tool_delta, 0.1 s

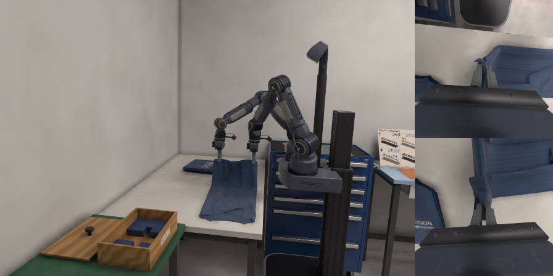R 84 446 1849, 0 100 0, -18 0 -98, 7. L 288 446 1809, 0 100 1, -19 1 -98, 8. Base. Camera 614, 0 17 99, 100 -2 0

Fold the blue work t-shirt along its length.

R501514490500500500501 L501513491500500500497 B500500500
